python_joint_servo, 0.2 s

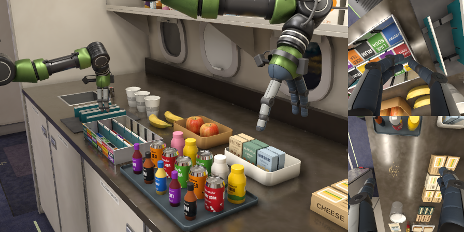R joints 46 72 12 -30 -112 -51, 501 -733 305, 0 0 -100, 100 0 0, 126, tips 0 -75 146, 12 74 147, -12 74 147. L joints -16 12 88 -34 -82 -116, 563 136 112, -2 -3 -100, 67 74 -4, 8, tips 0 13 146, 12 -12 146, -12 -12 146. Torso joints 836. Base. Camera -192 -1174 579, 62 72 -32, 76 -65 -1
right.servo_j([0.808, 1.264, 0.214, -0.522, -1.952, -0.886])
right.gripper.move(0.126)
right.move_thumb(0.000, -0.075, 0.146)
right.move_index(0.012, 0.074, 0.147)
right.move_middle(-0.012, 0.074, 0.147)
left.servo_j([-0.284, 0.204, 1.539, -0.586, -1.440, -2.029])
left.gripper.move(0.008)
left.move_thumb(0.000, 0.013, 0.146)
left.move_index(0.012, -0.012, 0.146)
left.move_middle(-0.012, -0.012, 0.146)
torso.move(0.836)
base.move(0.000, 0.000, 0.000)

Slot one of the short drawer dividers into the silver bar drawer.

left.servo_j([-0.233, 0.246, 1.480, -0.644, -1.519, -1.880])
left.gripper.move(0.009)
left.move_thumb(0.000, 0.013, 0.145)
